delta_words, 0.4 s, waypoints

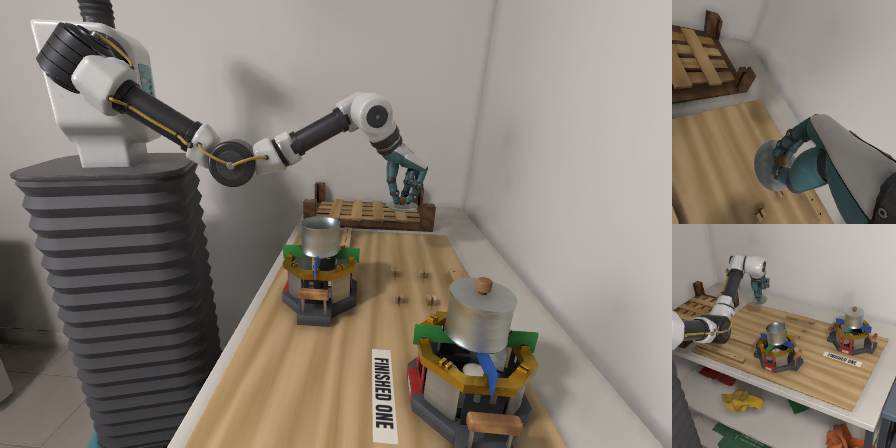R 162 218 779, 0 100 0, 90 0 43, 9, tips 15 34 124, 25 56 126, 6 59 125, -10 42 56, -22 42 51. Base. Camera 391, 0 35 94, 100 -1 0

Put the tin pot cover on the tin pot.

R left 110 up 33 near 105 ccw 27 close 9t502517494i498491497m500492496r500500500l501499501 B500500500
